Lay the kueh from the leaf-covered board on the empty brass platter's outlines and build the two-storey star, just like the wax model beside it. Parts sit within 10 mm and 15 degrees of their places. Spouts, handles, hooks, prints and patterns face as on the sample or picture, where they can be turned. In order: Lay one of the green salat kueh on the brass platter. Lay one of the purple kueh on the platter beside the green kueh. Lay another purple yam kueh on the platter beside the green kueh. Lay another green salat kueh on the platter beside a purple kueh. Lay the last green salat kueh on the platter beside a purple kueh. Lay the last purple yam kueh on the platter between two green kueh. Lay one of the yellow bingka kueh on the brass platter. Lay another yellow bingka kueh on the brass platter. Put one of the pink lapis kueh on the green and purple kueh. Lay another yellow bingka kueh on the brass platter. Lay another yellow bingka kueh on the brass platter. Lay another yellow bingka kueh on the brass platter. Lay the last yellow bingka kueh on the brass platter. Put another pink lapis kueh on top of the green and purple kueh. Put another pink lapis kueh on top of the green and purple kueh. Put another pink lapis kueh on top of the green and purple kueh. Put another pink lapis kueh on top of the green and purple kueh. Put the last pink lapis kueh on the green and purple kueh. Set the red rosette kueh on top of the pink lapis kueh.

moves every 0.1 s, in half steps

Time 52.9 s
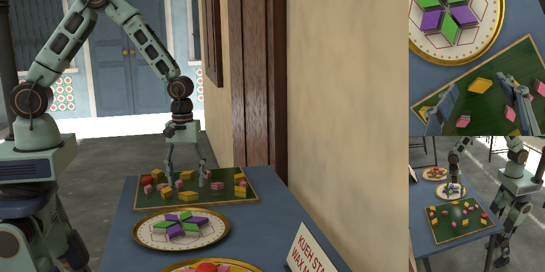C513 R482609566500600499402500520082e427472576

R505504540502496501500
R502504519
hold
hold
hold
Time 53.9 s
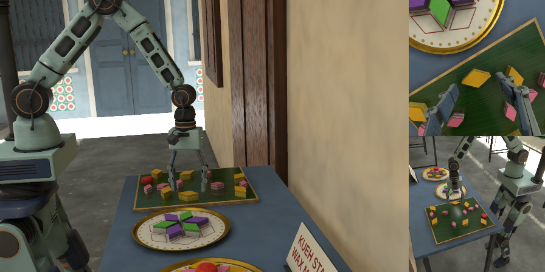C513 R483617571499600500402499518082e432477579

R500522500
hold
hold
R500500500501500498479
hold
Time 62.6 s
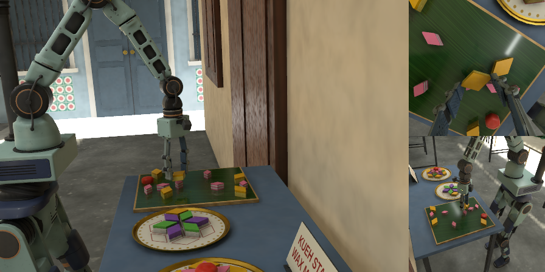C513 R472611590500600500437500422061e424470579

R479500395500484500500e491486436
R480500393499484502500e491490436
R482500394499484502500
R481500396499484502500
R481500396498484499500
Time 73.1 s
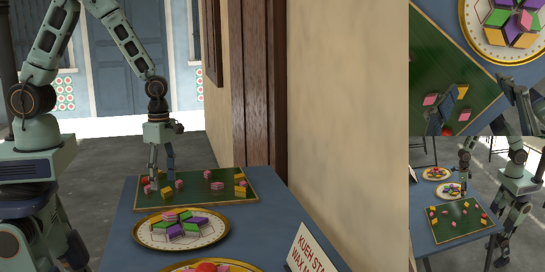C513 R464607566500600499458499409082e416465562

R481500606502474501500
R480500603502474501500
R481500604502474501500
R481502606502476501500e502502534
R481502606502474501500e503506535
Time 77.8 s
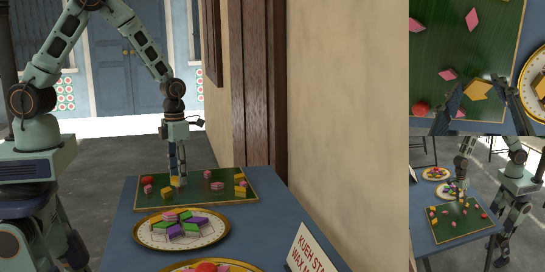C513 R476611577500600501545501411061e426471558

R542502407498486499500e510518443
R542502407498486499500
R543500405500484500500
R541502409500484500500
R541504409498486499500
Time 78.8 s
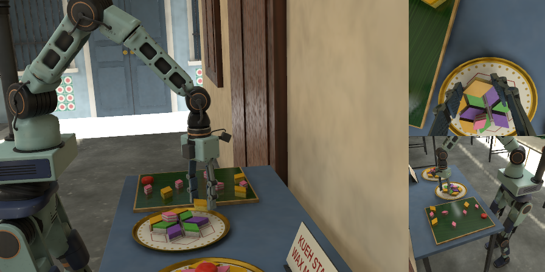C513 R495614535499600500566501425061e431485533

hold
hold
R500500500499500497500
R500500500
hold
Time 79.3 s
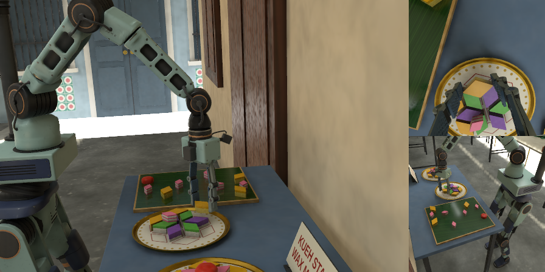C513 R495614534500600500567500426061e431485533

hold
R500500500
R498510499
R498528499500502500500
R498538499
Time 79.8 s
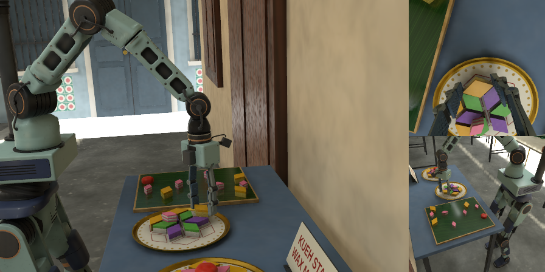C513 R495618534500600500566500425061e432486533

R500532500
R498518499500500500512
hold
hold
hold
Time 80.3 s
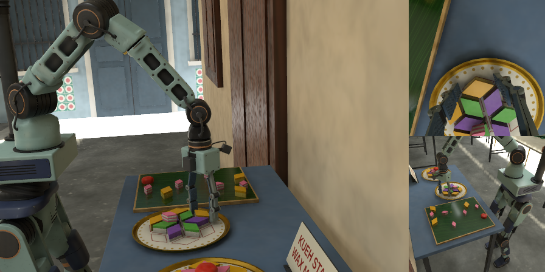C513 R494622534500600500566500425074e434488532

R501486498
R501462498
R506448507500502500508
R513448519500506500500
R527462537499508502500
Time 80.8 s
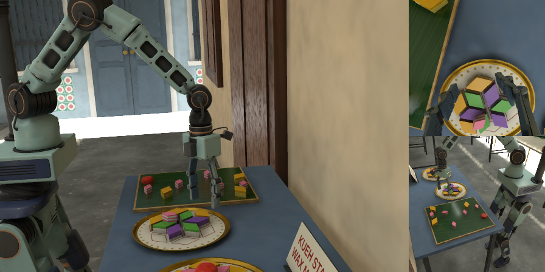C513 R496611536501600500564500423082e431484534

R538476556499510502500
R548490572500512500500
R553496579500512500500e536522535
R559498586500512500500
R560500584500512500500
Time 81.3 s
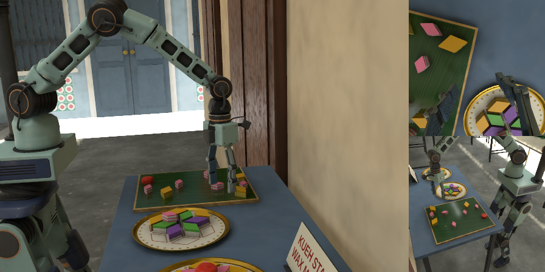C513 R510609557499600500555500417082e439487544

R556502582501512498500
R550504572501512498500
R540504556501512498500
R528504540499508497500
R514502522498504499500
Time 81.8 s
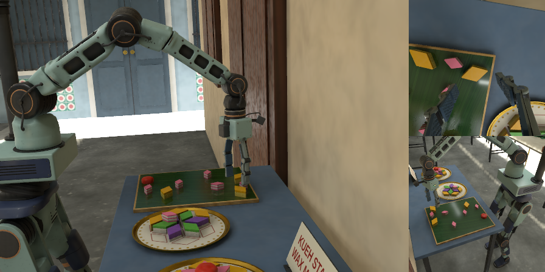C513 R521609573500600500547500412082e447495555

R505502509500502500500
hold
hold
hold
R500522500
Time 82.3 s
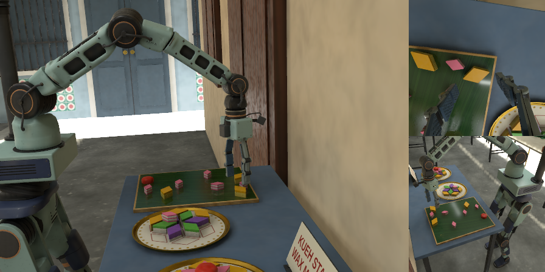C513 R521610573500600500547500412082e448496556

R500546500
R500552500
R500540500
R500522500
hold
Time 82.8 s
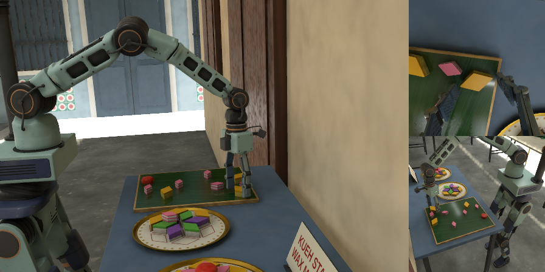C513 R522620573500600500547500412082e451501556

hold
R500498500500500500479
hold
hold
hold
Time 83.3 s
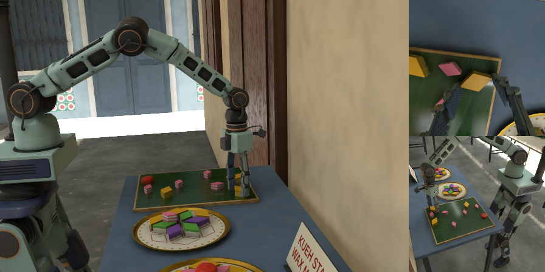C513 R522620573500600500547500412064e451501556

hold
hold
hold
hold
R500478500
R497456496
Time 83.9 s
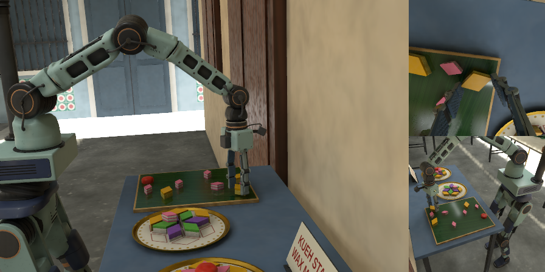C513 R522617573500600500547500412061e450500556

R489448486500498500500
R477454474500496500500
R462468455500494500500
R448480437500492500500
R436490425502492501500
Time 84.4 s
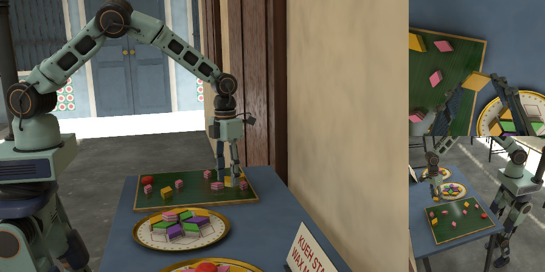C513 R512607562501600500551499414061e442489551

R430494418502492501500
R428498415499492502500e452466448
R428498415499492502500e450470452
R427500416501492503500
R427500416501492503500
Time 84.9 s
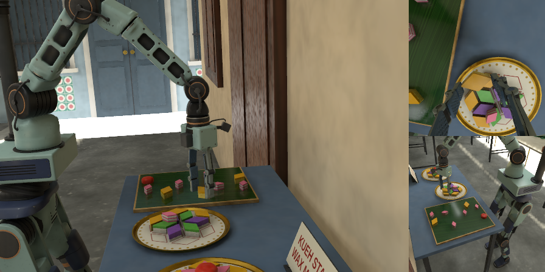C513 R492607539500600500558500418061e428479538

R428500415500492500500
R430500415500492500500
R427500416499492502500
R429502417499492502500
R434504424499492502500
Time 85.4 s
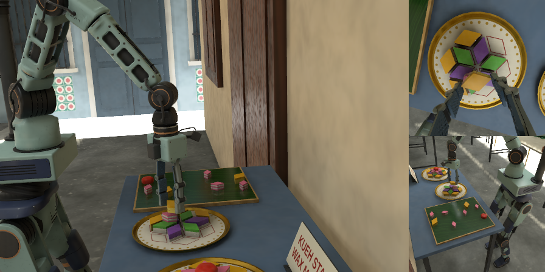C513 R472608516500600500564500423061e414474528

R445504434499492502500
R459508452499494502500
R474510470500496500500
R488506488
hold
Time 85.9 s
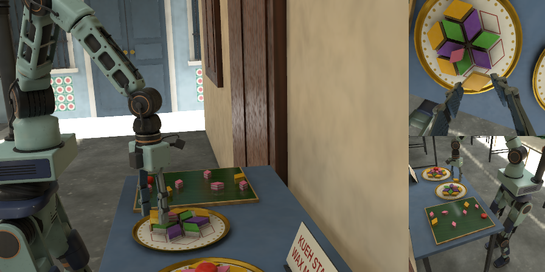C513 R464609506500600500567500426061e408474522

R500500500
hold
R500504500
R498522499
R495542496500502500500
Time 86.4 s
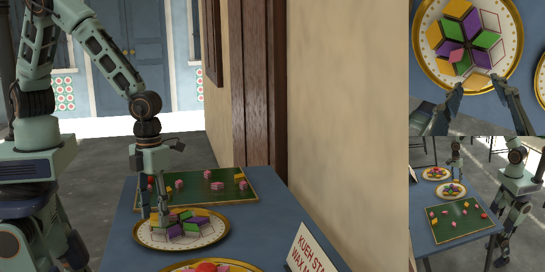C513 R464612506500600500567500426061e409475522

R495548496
R498540499
R499530502
R500522500500500500512
R500512500
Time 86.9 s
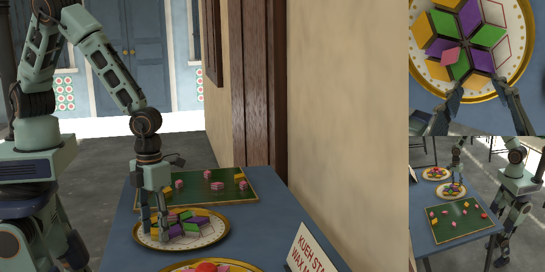C513 R464622506500600500566500425064e414480519

hold
hold
R500492500
R501460498
R501430503500502500509
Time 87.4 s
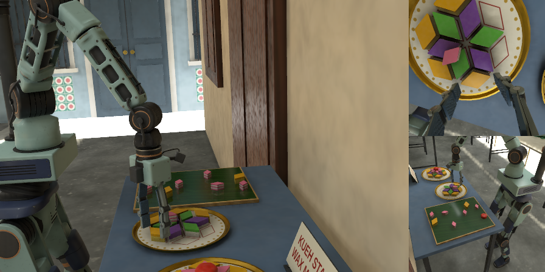C513 R464616506500600500566500425073e413478520

R499438515500508500500
R500462533500514500500
R504482557500524500500
R503490581500530500500e510480545
R504494595500532500500e514482549
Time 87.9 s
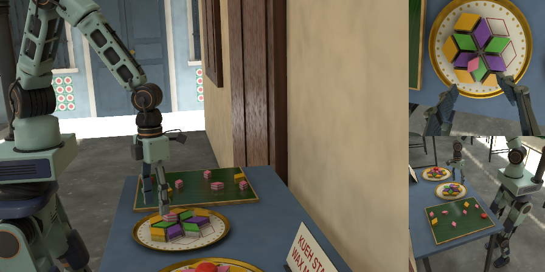C513 R464608521501600500550499413082e410470530

R505496602500532500500e517484557
R505500606500532500500e519486558
R503502610502534501500
R504500608502534501500
R502502607502532501500
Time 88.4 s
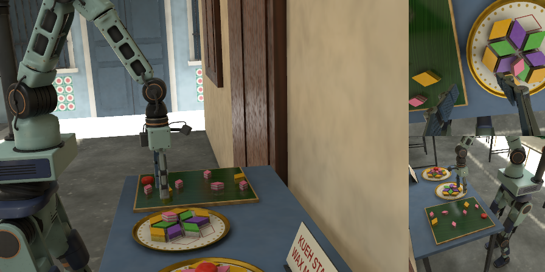C513 R465608550500600500521500402082e415466546

R503502610500532500500
R504502604500534500500
R503502597500534500500
R502506583502532501500
R502508561503526499500
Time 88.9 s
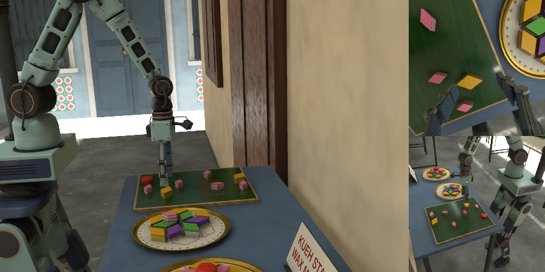C513 R466609575500600500491500400082e419466562

R502510538501520498500
R500506518500512500500
hold
R500500500
hold
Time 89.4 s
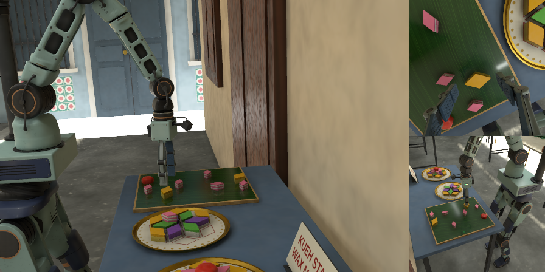C513 R466610579500600500483500401082e420467566

R500504500
R500524500
R500546500500498500500
R500550500
R500538500
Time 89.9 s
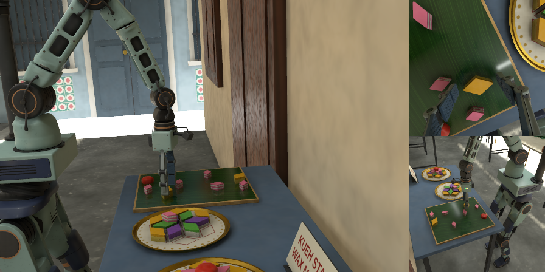C513 R466619579500600500484500401082e426471567

R498522499
hold
hold
R500500500500500500478
hold
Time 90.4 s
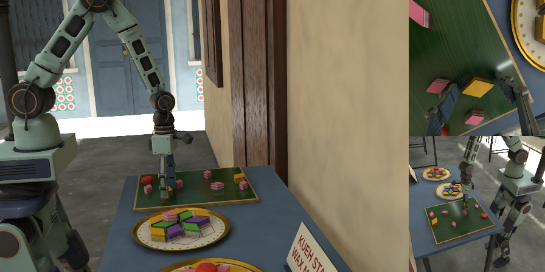C513 R466620579500600500484500401077e429473567

hold
hold
hold
hold
hold
hold
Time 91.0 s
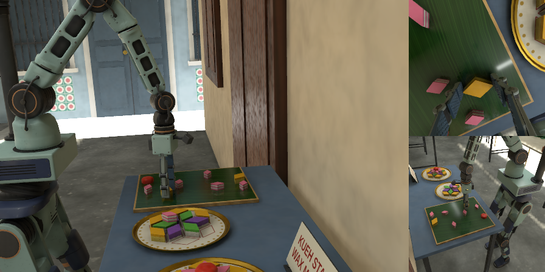C513 R466620579500600500484500401061e429473567

R500474500
R501452498
R507454486
R516472470500502500500
R529486449502506501500
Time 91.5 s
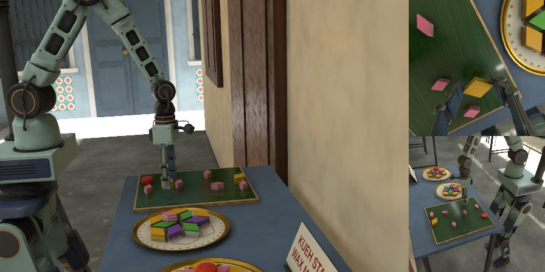C513 R469611574500600500483500401061e423468564

R535492430500506500500
R543498414500506500500
R548500408500506500500e515520445
R550500404500506500500e515522445
R548500403498506499500e515524450
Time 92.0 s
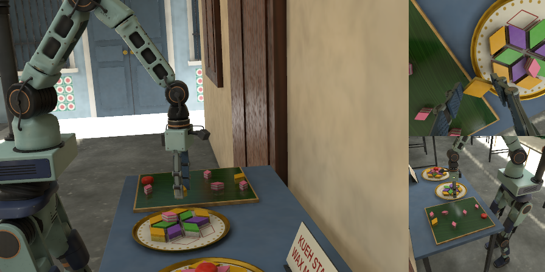C513 R481611550500600500477500403061e426472551

R547502405498506499500e515528454
R547502405498506499500e517530455
R551502402498506499500e519534456
R549504406500506500500e521536457
R542506416500506500500
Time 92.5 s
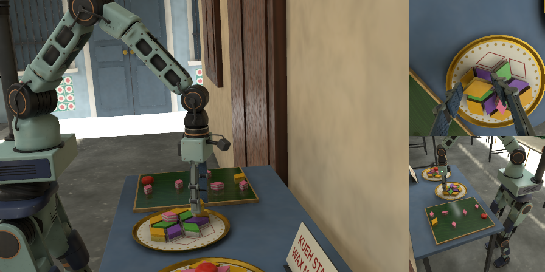C513 R494611525499600501472500404061e431481538

R537508427499506497500
R528514447
R519516465498504499500
R508510484
hold
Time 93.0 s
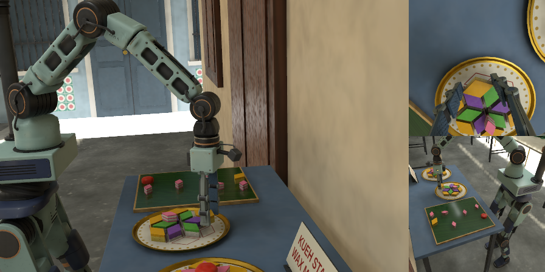C513 R499614514499600500469500405061e435489532

hold
hold
hold
R500520500
R498536499
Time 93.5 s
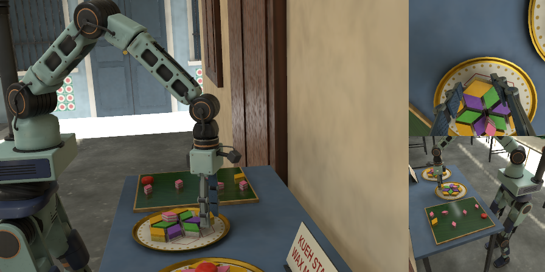C513 R499617514500600500469500405061e435490532

R498536499
R498524499500502500512
R500512500
hold
hold
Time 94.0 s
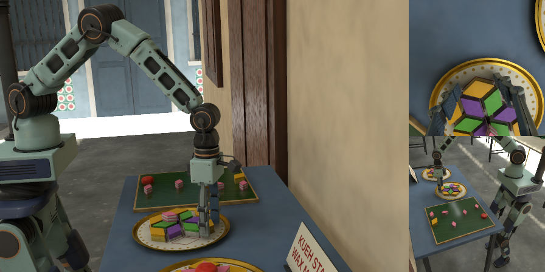C513 R499622514500600500468500405073e437493531

R500496500
R500476500
R501454503500500500509
R504448515
R510456531500502500500
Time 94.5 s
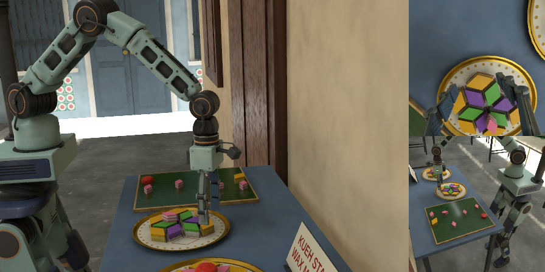C513 R500613516500600500468500405082e434488533

R516470554500504500500
R522482575500506500500
R526492590500506500500
R531496599500506500500
R531498599500506500500
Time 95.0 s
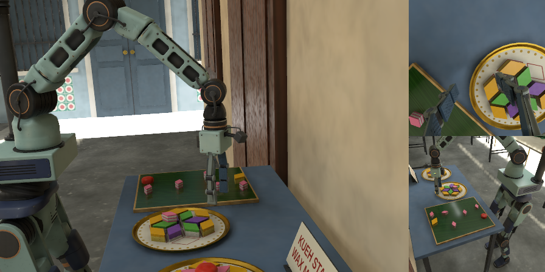C513 R506609538500600500463500407082e437485545

R530500601500506500500
R531500603500506500500e521510545
R531502603500506500500
R531502599501506498500
R530500601501506498500
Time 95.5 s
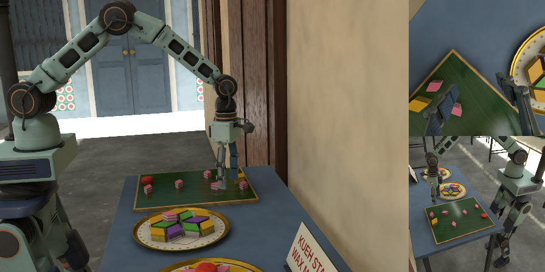C513 R515609566500600499457500410082e443488558

R530500601500506500500
R530502601500506500500
R531502601503506499500
R530500601501506498500
R526502590500506500500
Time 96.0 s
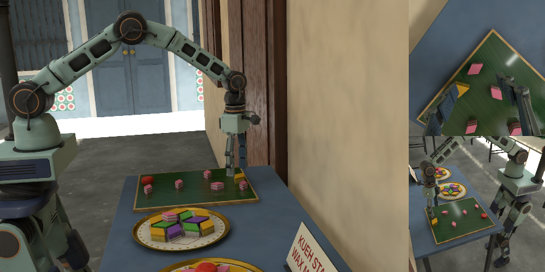C513 R522609593500600499452499412082e448495573

R522502579500504500500
R518504555501504498500
R510504534501504498500
R506504516
hold
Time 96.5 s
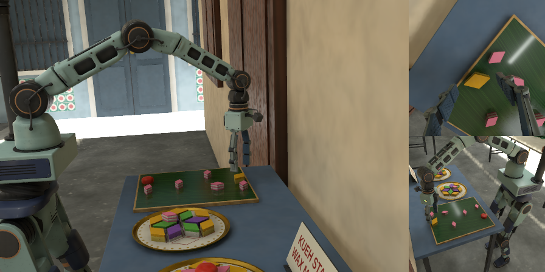C513 R526610605500600499449499414082e451502582

R500500500
hold
R500502500
R501522498
R503542499
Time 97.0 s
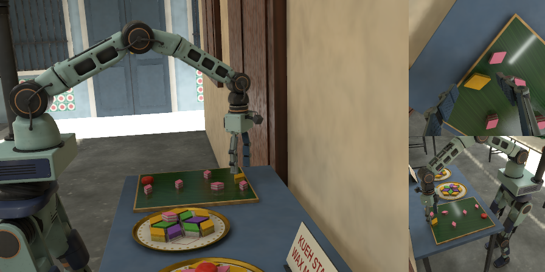C513 R526613604500600500449500414082e451502582

R502548501
R500538500
R498522499
hold
hold
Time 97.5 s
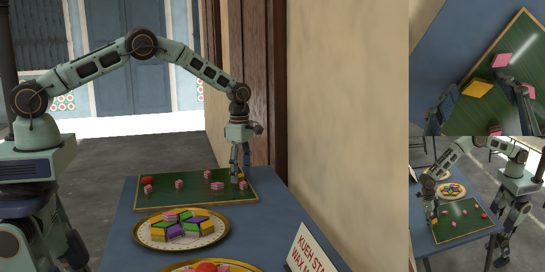C513 R526620604500600500449500414082e453507582

R500498500500500500478
hold
hold
hold
hold
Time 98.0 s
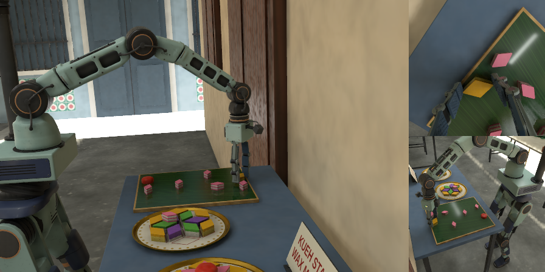C513 R526620604500600500449500414062e453507582

hold
hold
hold
R500478500
R499458497
R493456486500506500500
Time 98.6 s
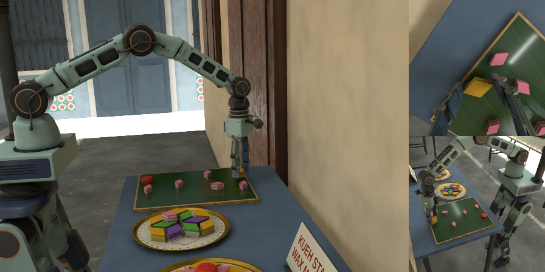C513 R526614604500600500449500414061e452504582

R487472467500510500500
R480484444500516500500
R470490424500520500500
R462494407500522500500e478458448
R460498399502522501500
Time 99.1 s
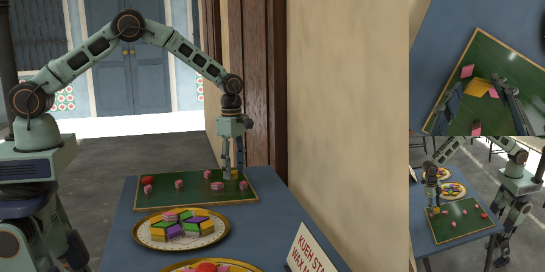C513 R518611585500600500435500424061e447493573

R459498396501522503500
R457498395499522502500
R458500398499520502500
R457500395499522502500
R459500396500522500500
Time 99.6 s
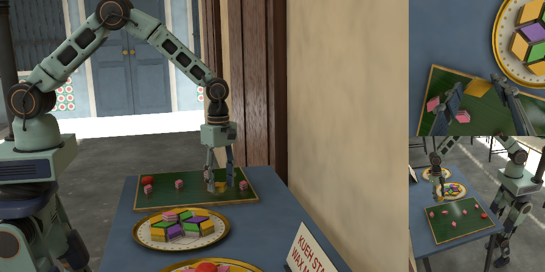C513 R507611557500600500421500439061e441485560

R459500396500522500500
R459500396499520502500
R457500395499522502500
R457500395497522501500
R457502395498522499500
